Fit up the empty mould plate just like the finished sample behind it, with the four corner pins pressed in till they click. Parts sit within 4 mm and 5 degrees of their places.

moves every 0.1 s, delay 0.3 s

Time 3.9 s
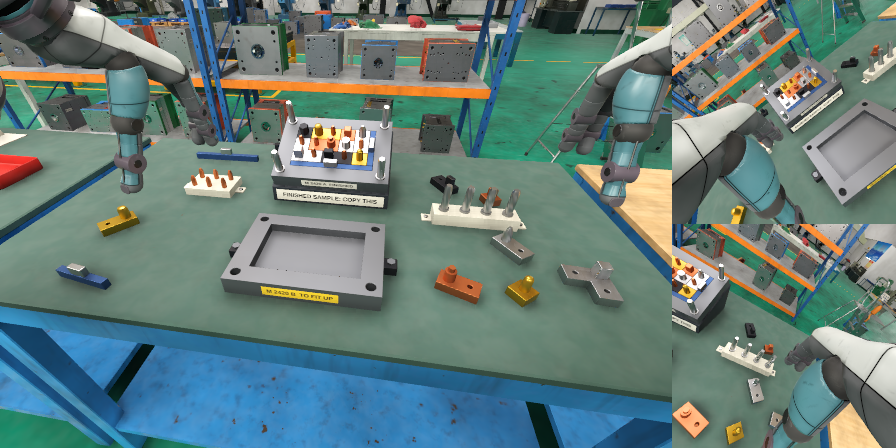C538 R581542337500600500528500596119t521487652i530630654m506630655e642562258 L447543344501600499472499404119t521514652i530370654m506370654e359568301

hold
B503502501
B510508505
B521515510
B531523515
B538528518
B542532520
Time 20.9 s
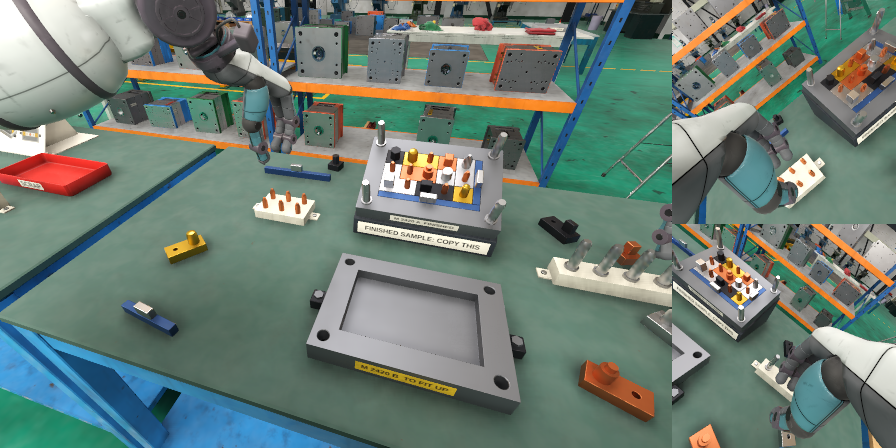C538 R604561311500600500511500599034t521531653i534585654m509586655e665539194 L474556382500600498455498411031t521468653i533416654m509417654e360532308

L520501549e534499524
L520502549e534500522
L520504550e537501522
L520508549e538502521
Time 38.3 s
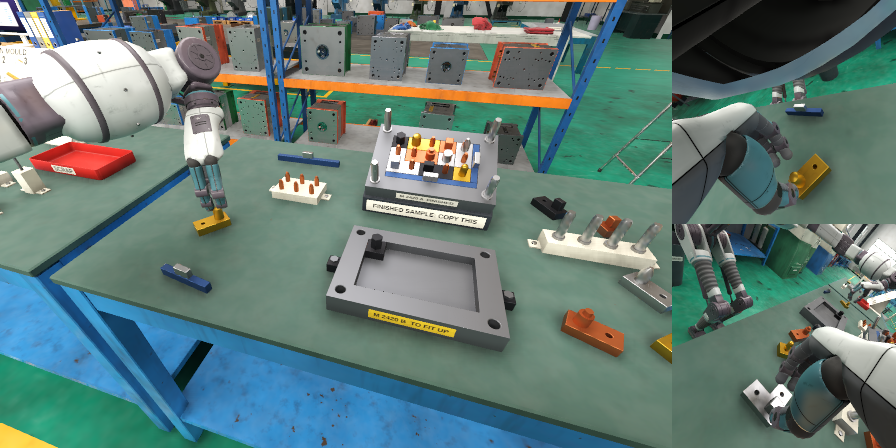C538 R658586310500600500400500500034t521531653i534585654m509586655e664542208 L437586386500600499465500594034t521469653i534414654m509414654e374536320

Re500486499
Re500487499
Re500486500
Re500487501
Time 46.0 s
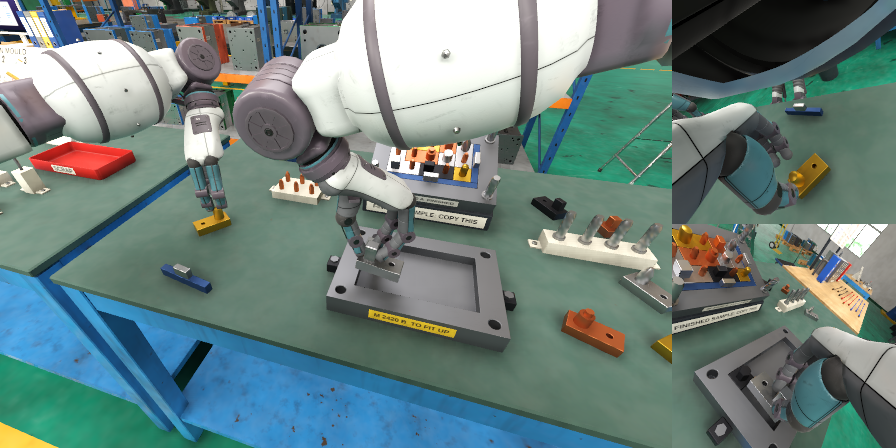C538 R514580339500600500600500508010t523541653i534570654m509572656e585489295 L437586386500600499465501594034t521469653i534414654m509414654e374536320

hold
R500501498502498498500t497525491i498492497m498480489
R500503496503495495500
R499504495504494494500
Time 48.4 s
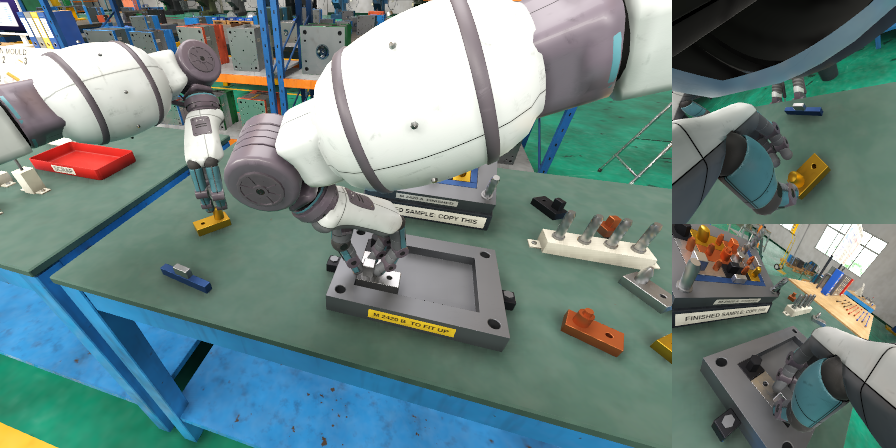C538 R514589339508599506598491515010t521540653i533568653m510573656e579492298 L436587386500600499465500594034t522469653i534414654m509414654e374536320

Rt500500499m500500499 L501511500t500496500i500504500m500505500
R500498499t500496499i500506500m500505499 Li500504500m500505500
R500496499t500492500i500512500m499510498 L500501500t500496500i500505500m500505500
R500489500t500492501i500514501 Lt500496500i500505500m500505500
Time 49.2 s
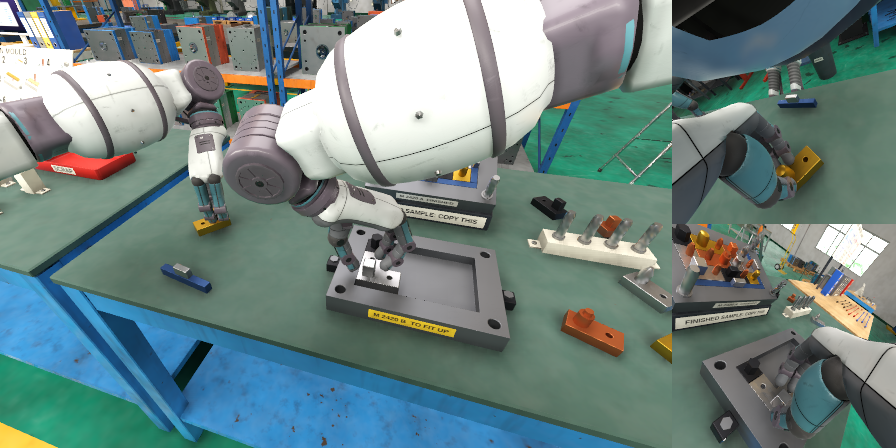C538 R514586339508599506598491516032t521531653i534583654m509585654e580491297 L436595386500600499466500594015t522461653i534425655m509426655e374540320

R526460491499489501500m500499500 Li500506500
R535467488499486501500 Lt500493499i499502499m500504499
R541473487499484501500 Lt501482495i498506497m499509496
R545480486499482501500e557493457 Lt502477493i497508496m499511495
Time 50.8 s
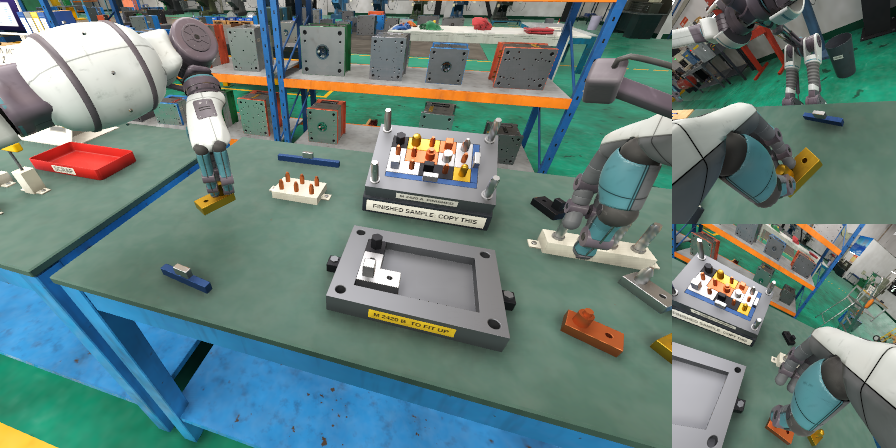C538 R577556318500600503547497588029t521533653i534583655m509583655e654496223 L443576383499600500450500587008t522458653i534431654m508429655e373534319

R542506486499483500500 L542488484500470499500e489497491
R529510490500488500500 L542493484500470499500e489497491
R515513494500494499500 L542495485500470498500e491495492
R505510498499498499500 L542498486500470498500e492497493
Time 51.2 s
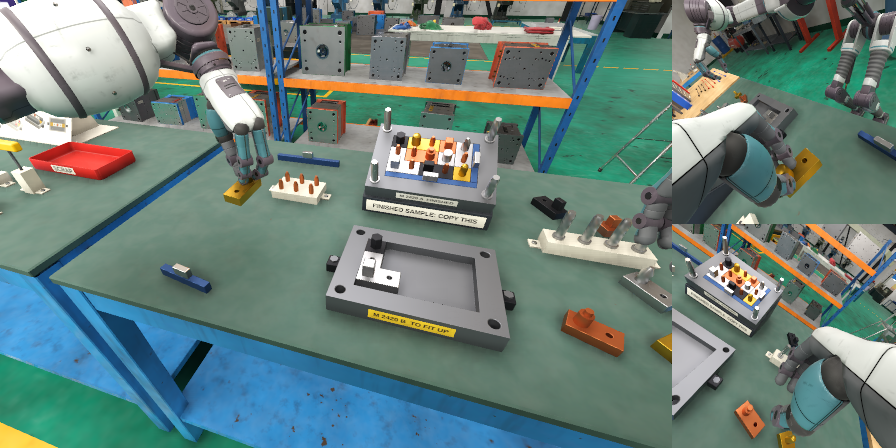C538 R597557312499600501520500598029t521533653i534583655m509583655e664520199 L461567377498600499420499559007t522458653i534432654m507429655e369530316

R501504501 L542498486500470498500e496495496
L543500484500471499500e497493497
L544498484501471499500e501489500
R500499499 L544498484501471499500e506487503
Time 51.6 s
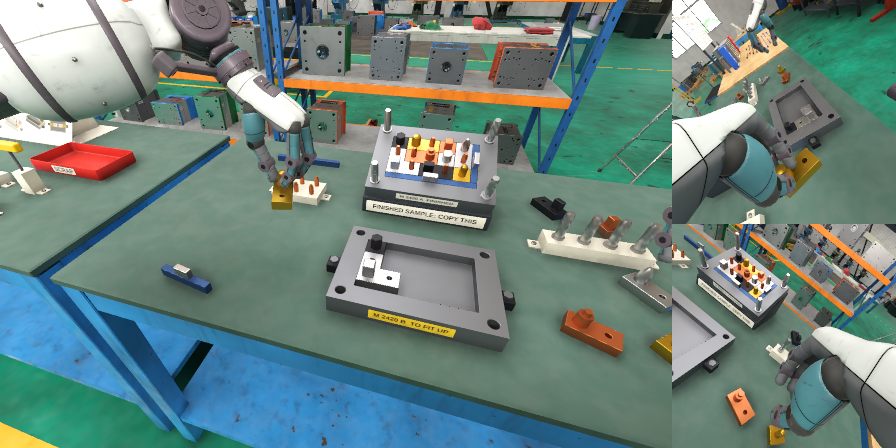C538 R604561310500600500511500599029t521533653i534583655m509583655e665525188 L479565371498600499402498519007t522458653i534432654m507429655e367528314

L543500484501470499500e511485507
L543499485501470499500e517483511
L543499484501471499500e525481515
L544498484501471499500t502474490e531480518
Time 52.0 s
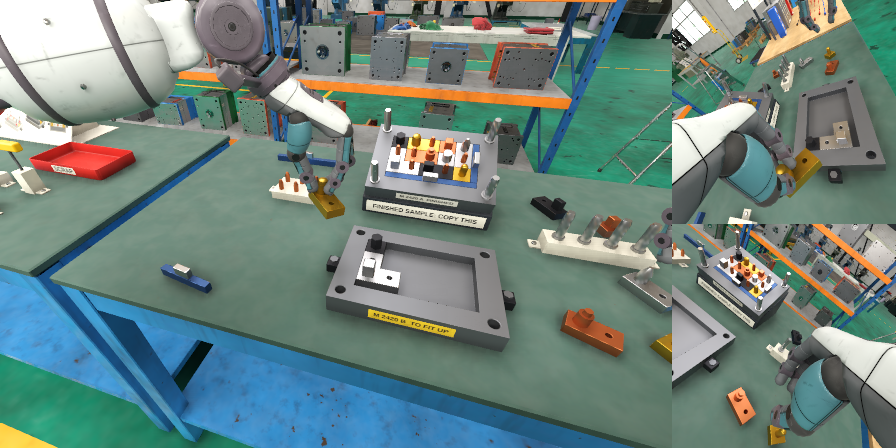C538 R604561310500600500512500599029t521533653i534583655m509583655e665525189 L497565364498600498403498475007t522458653i534432655m507429655e368523315

L544500484501471499500e540480521
L543503485501471500500e546481523
L540510487501472500500e552484523
L527524492501482500500e539500518
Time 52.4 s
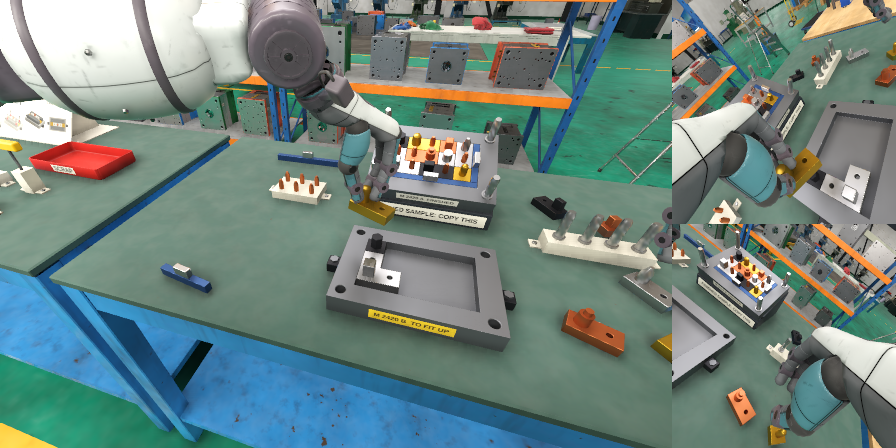C538 R604561310500600500512500599029t521533653i534583655m509583655e665525189 L516565357499600498423498436007t522458653i534432655m507429655e379515321

L512538497501493500500e519513511
L501536500e506517506
Re500501499 L499525500e501512504
L500512500
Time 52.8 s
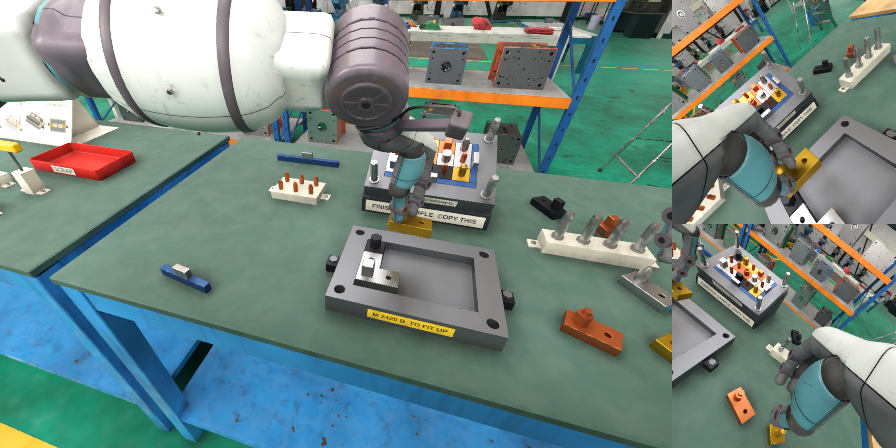C538 R603561310500600500512500599029t521533653i534583655m509583655e664525189 L529573353499600498447498415007t522458653i534432655m507429655e397510330

hold
hold
hold
Lt501474490i496513494m500515492
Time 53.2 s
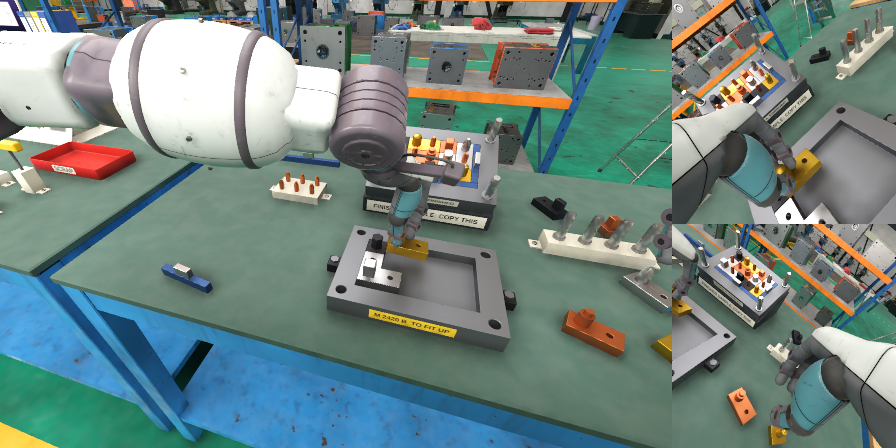C538 R604561310500600500512500599029t521533653i534583655m509583655e665526189 L530583353499600499448499415007t522458653i534432655m507429655e399516332

hold
L499500499501500498500
L499502499502501495500
L498503499502503493500
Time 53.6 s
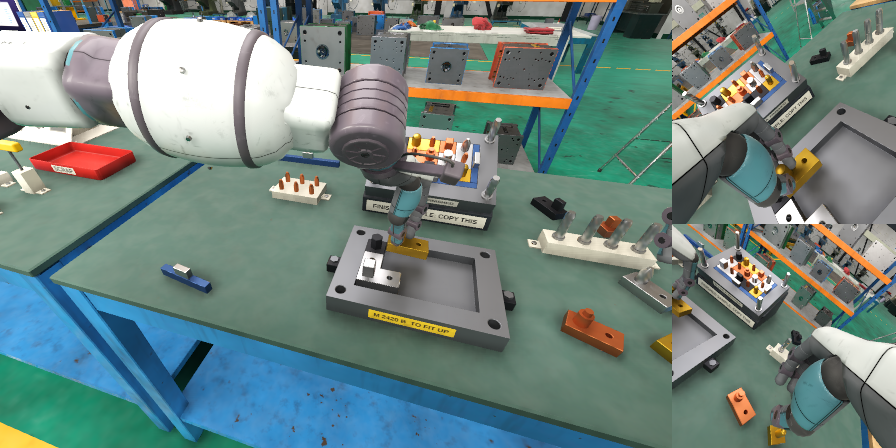C538 R604561310500600500512500599029t521533653i534583655m509583655e665526189 L530583353499600499448499415007t521458653i533431654m507429655e399516332

L498503498502503493500
L498504499502502494500
L499507499
L500509499
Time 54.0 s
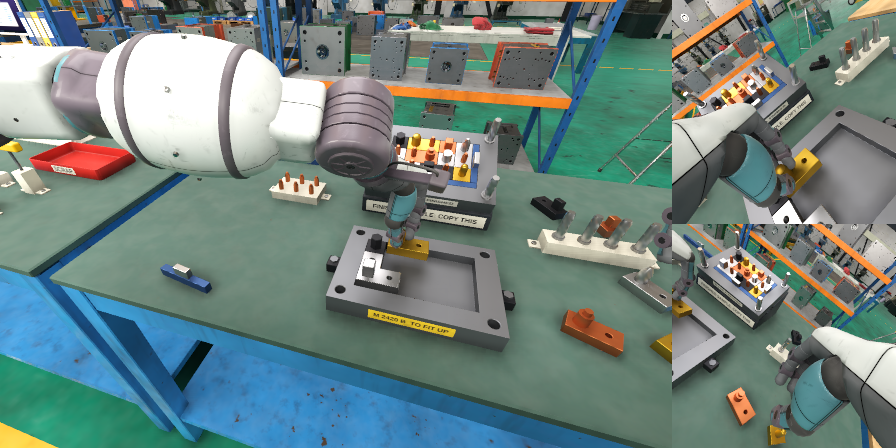C538 R604561310500600500512500599029t521533653i534583655m509583655e665526189 L529584353506600501445505416007t521458653i533431654m507429655e395519331

L500510500
L499507501
L498503503
L498499504e498498499
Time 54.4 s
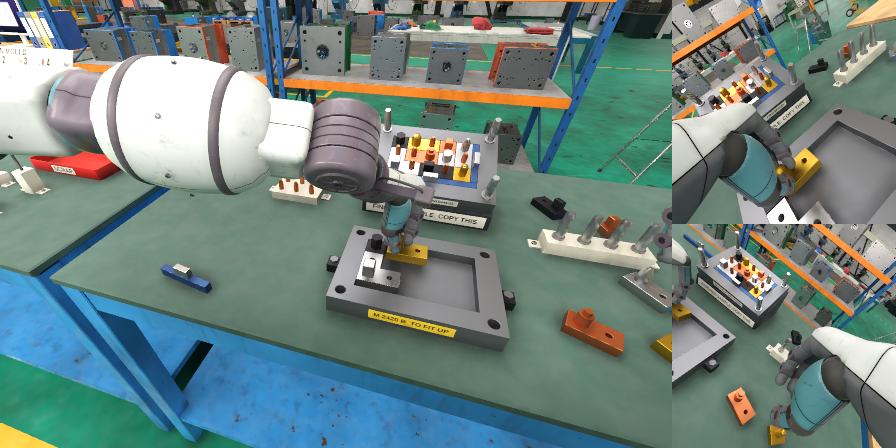C538 R604561310500600500512500599029t521533653i534583655m509583655e665526189 L529588352510599503445508417007t521458653i533431654m507429655e392523330

L498499504e498497499
Re500500499 L498499503e497499498
L499500501e497499499
L499501501
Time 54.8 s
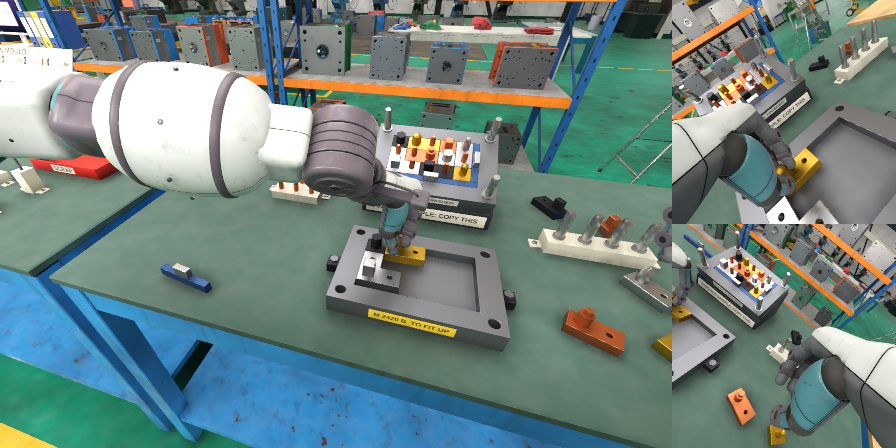C538 R604560310500600500512500599029t521533653i534583655m509583655e665525189 L529589354510599503445508417007t521458653i533431654m507429655e392523330

Lt500474490
hold
hold
hold
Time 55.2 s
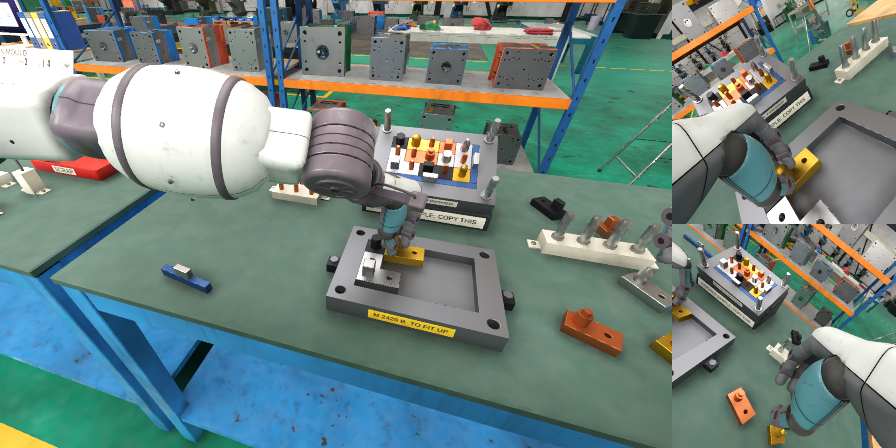C538 R604561310500600500512500599029t521533653i534583655m509583655e665526189 L529590354510599502445508417007t521458653i533431654m507429655e392524330

R501493504500502500500t500501500m500499500 L499500501t500485495i499508497m500509496
R503486511500504500500t500505499i500498499m500497499 Lt500499500i500501500m500501500
R507487525500510500500t500502500i500498500m500498500 L499499501t500501500i500499500m500499500
R510492539500516500500t500504499m500498499e497485539
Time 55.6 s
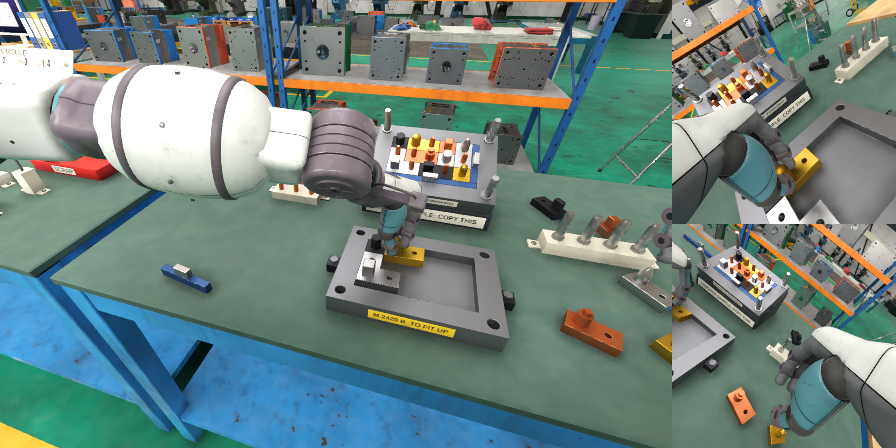C538 R604561310500600500512500599029t521533653i534583655m509583655e665526189 L528590354510599502445508417007t521458653i533431654m507429655e391524330

R512497547500519500500t501507498i500497499m500497499e495483545 Lt500500499i499500499m500499499
R513499549500520499500t500499500i500499500m500501500e493486548 Lt500500499i499500499
R513500549501521499500m500501501e490486549 L499499500t500503500i499496500m500495500
R513500549501521499500i500501501e488488549 L499497500t500507500i500489500m500491500
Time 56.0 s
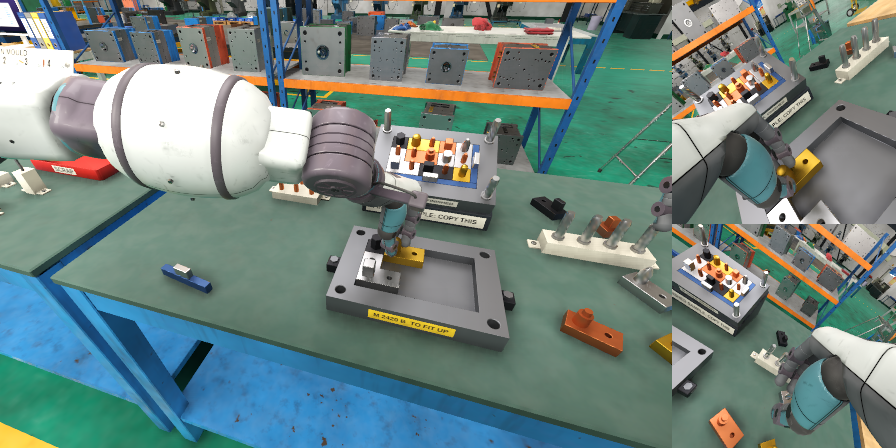C538 R607556322499600500529501596024t521537653i534581655m509580654e664522199 L528590354510599503445508417012t521461653i534429655m507428655e392524330

R514499549501520499500e485489550 L499488500t500508500i500487499m501491500
R514500550501520499500e483489549 L499479499t500504500i501492500
R514501550501521499500e480490550 L497466499t501500500i501498500m501498500
R513504549500521499500e477492551 L492458499
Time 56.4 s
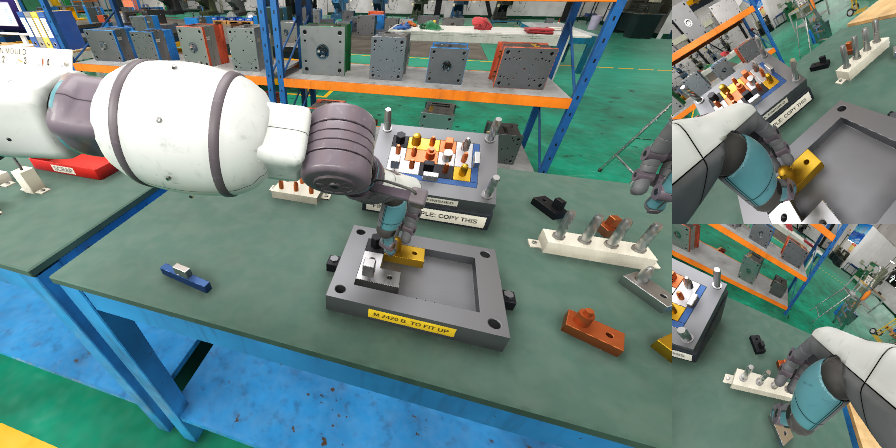C538 R613556343499600499557501582025t521536653i534581655m509581655e660515220 L528588354510599503445508417023t521465653i533422654m507421655e391523329

R513508548500520498500e475495550 L483454499t500498500
R513510548501520498500e473498549 L472457499499499501500
R512516546501520499500e472503547 L462464499499498502500
R512522544501519499500e471506545 L455474499499498503500
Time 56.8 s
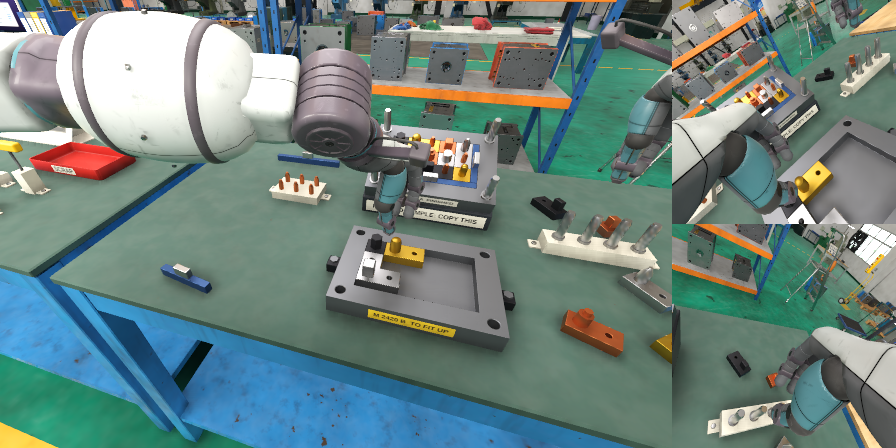C538 R619557365498600499579502561025t521535653i534581655m509581655e652512242 L526574354510599503445508417029t522467653i534417654m509418654e389517327

R511530539501516498500 L450483500499497503500
R509536533501513498500 L447490499499497503500
R507540523501510498500 L446496499498497503500e460510468
R504539515501506499500 L447498499498497503500e462508466
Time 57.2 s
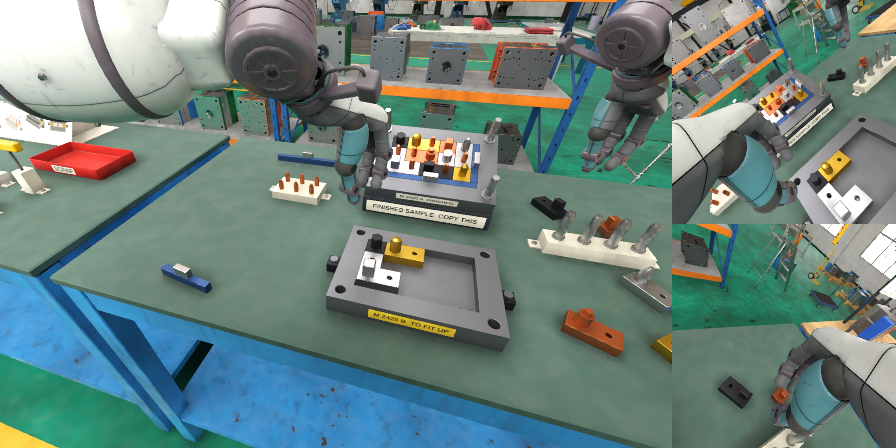C538 R625565384498600499593502537025t521535653i534581655m509581655e640512262 L509559354508600503447506415028t521466653i534417654m509418654e376512318

R503533508501503499500 L446499499499497503500e465511465
R501524503 L447499499499497503500e465514464
R500512500 L448501499499497503500
R500505500 L453504499499498503500
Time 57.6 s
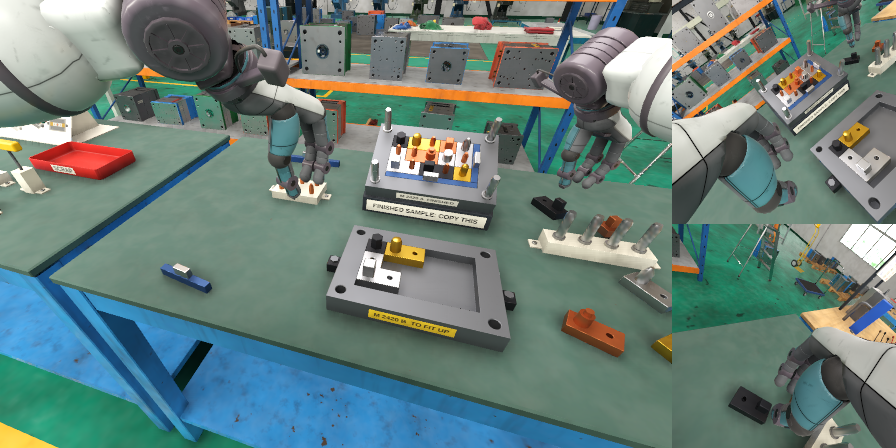C538 R627581393499600500597501525025t521535653i534581655m509581655e632520274 L485557353504600501451503413028t521466653i534417654m509418654e359515304

L467509500499498502500
L482512500
L493509500
hold
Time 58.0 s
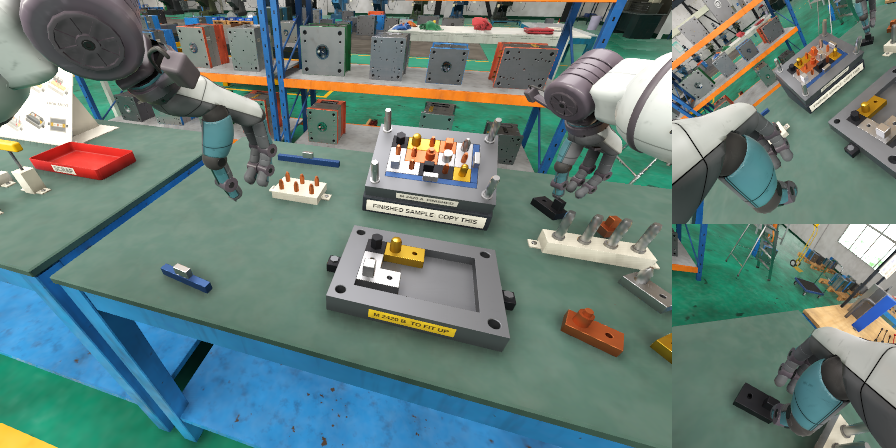C538 R627586394500600500597500524025t521535653i534581655m509581655e631523275 L464558353501600500454501411028t521466653i534417654m509418654e345522289

hold
hold
R499505501
R498511502499500500500
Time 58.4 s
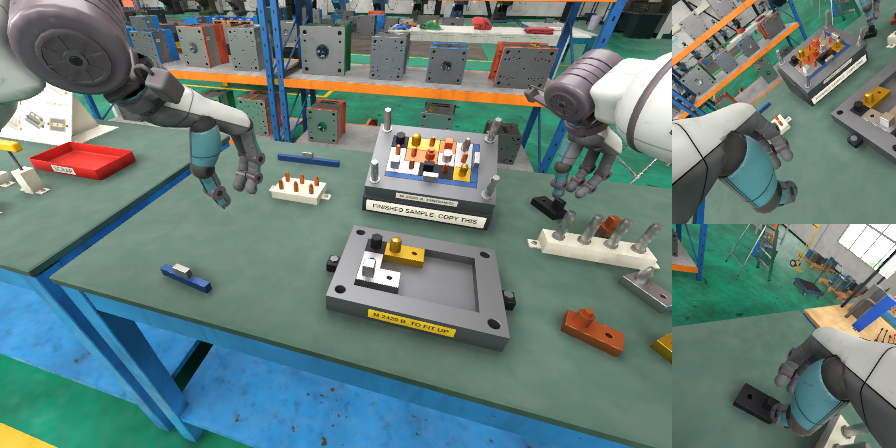C538 R627586394500600500597500524025t521535653i534581655m509581655e631523275 L461561353500600500455500411028t521466653i534417654m509418654e342525285

R499516501
R500516501t500502500i500498500m500498500e499504501
R500514500t500505500i500494500m500495500 L500500500
R499509500m500495500
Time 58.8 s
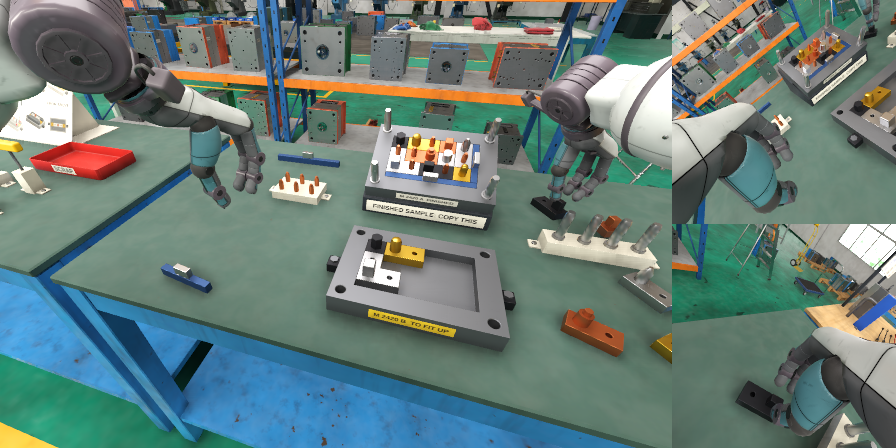C538 R627589394500600500597500524025t521535653i534581655m509581655e631524276 L461561353500600500455500411028t521466653i534417654m509418654e342525285

Rt500504500i500494500m500495500
R500501500t500504500i500494500m500495500
Ri500494500m500495500
Rt500504500i500499500m500494500
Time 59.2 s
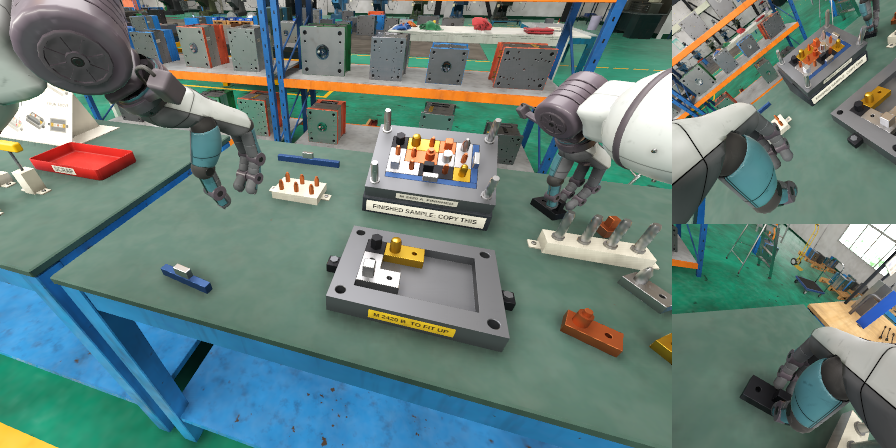C538 R627594394500600499597500524016t521539653i534575655m509576655e630527276 L461561353500600500455500411028t521466653i534417654m509418654e342525285

Rt500501500i500497499m500499499
Rt501509497i499494497m500496497
Rt501518494i498489496m499492495
Rt502523491i497487495m499489495
Rt502522492
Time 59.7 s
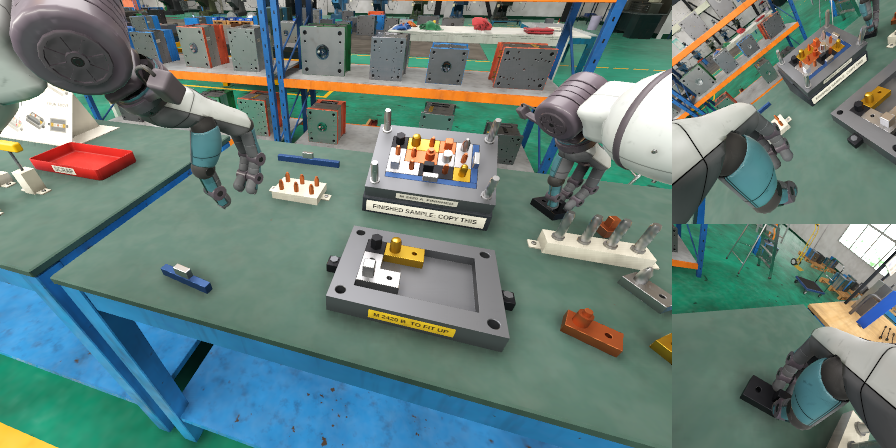C538 R627594394500600500597500524010t522541654i534572655m509572655e631527276 L461561353500600500455500411028t521466653i534417654m509418654e342525285

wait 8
R500497500
R499488499500499500500
R498476499500498500500
R497463497501496500500e504482494
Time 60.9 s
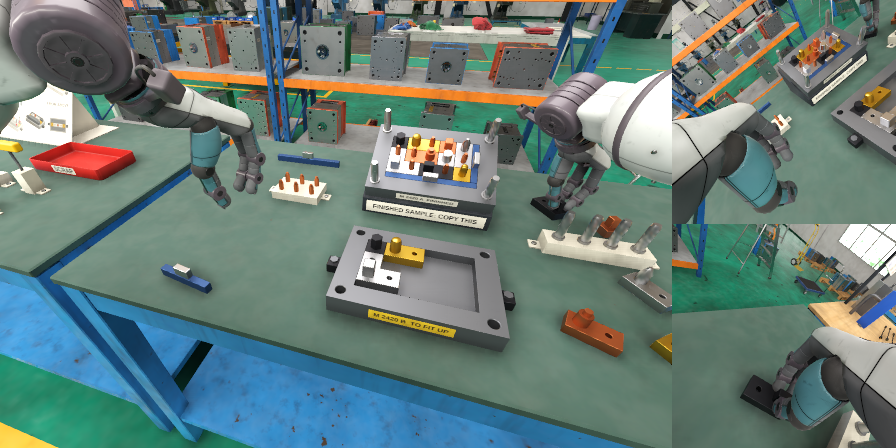C538 R627594394500600499597500524007t522543653i534571655m509571654e631527276 L461561353500600500455500411028t521466653i534417654m509418654e342525285

R495454495500493500500e506477489
R490449492500487500500e510476484
R484449490500481501500e513478480
R481456487500475501500e518482473
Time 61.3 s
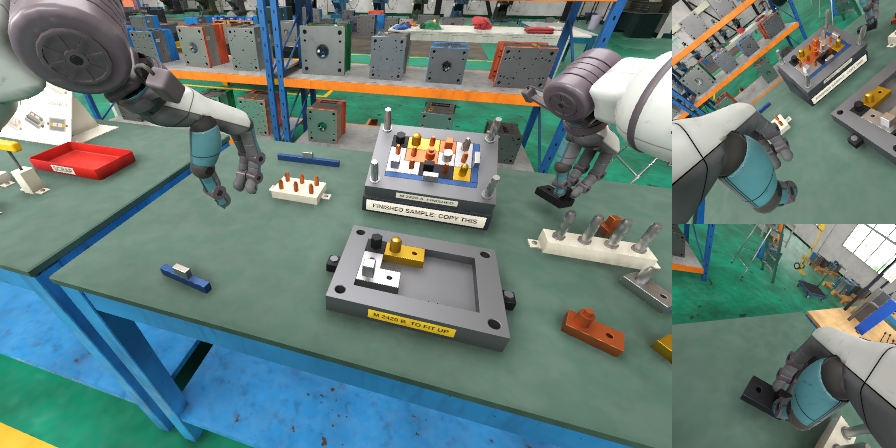C538 R626583393500600500596500529007t522543653i534571655m509571654e631522274 L461561353500600500455500411028t521466653i534417654m509418654e342525285

R478463485500471501500e519487472
R477469484500470501500e519493472
R476476484500470501500e517497475
R476480485500470501500e516498475
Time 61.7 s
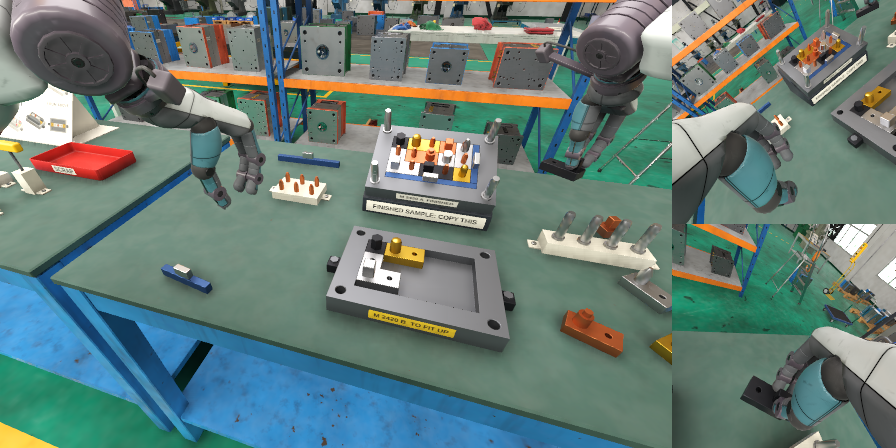C538 R619564389500600500582500557007t522543653i534571655m509571654e637514266 L461562353500600500455500411028t521466653i534417654m509418654e342525285

R476484484500470501500e514502479
R476487484500469501500e513504480
R477489485500469502500e511507484
R477490485500470502500e510507485
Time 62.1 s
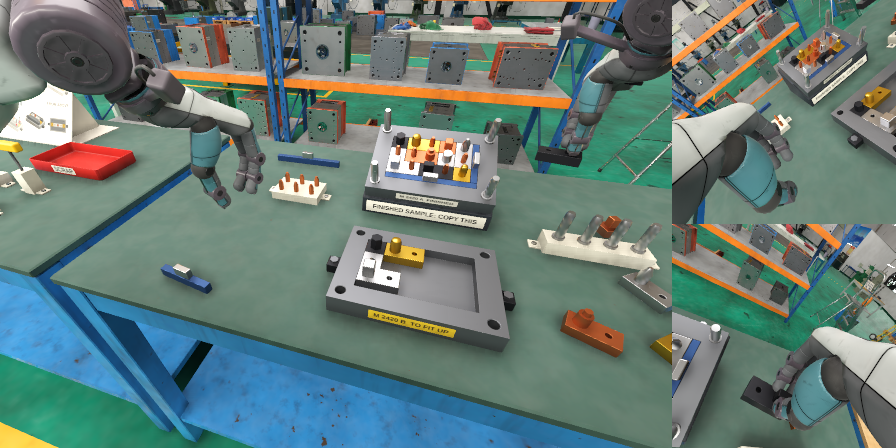C538 R608554382501600499549500587007t521543653i534571655m509571654e644511255 L461561353500600500455500411028t521466653i534417654m509418654e342525285

R476492485500470502500e508507488
R476494485500469502500e506508492
R476496485499469501500e504509496
R476496485499470501500e502510500
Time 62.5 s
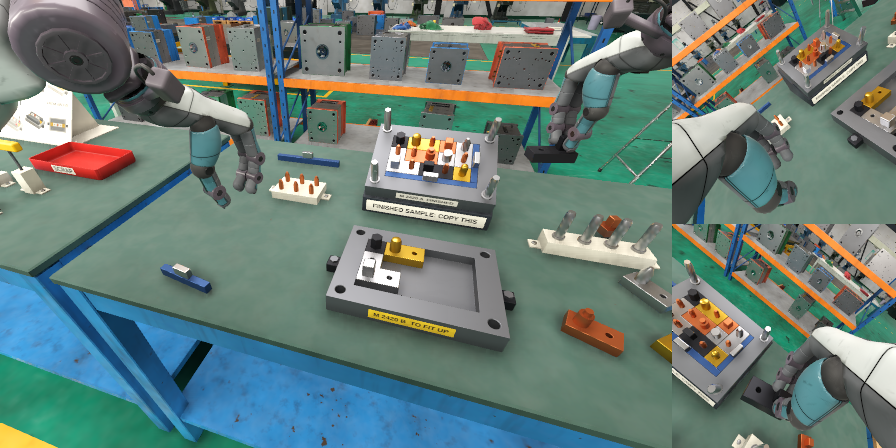C538 R598549375501600500506500600007t521543653i534571655m509571654e649513248 L461561353500600500455500411028t521466653i534417654m509418654e342525285

R476497485499470502500e501511502
R476499485499470502500e499510505
R476498485499470501500
R476499485499469501500
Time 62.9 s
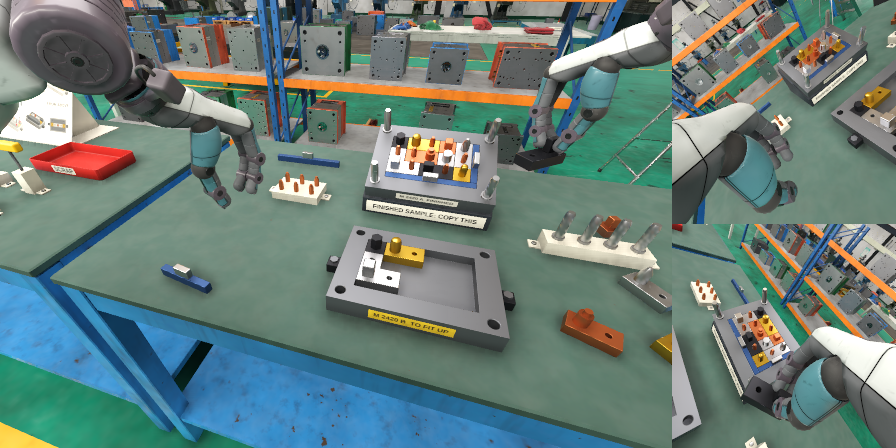C538 R588547368501600500461500592007t521543653i534571655m509571654e650516246 L461561353500600500455500411028t521466653i534417654m509418654e342525285

R476499485499469501500
R475500485499470501500e491508518
R475500485499470501500e489505520
R475500485498469501500e487506522
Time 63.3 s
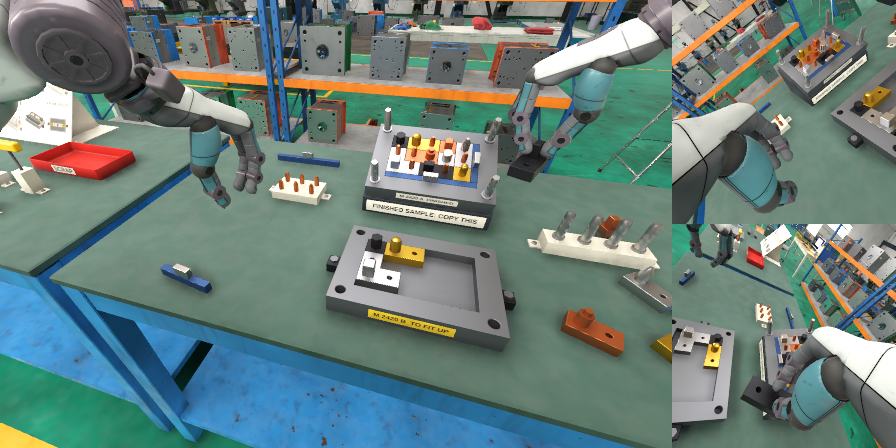C538 R578547362501600501425500566007t521543653i534571655m509571654e650520249 L461561353500600500455500411028t521466653i534417654m509418654e342525285

R475501485498469501500e486508523
R475502486499470500500e485506523
R475503486498470500500e483505524
R475502485498469500500e480505527
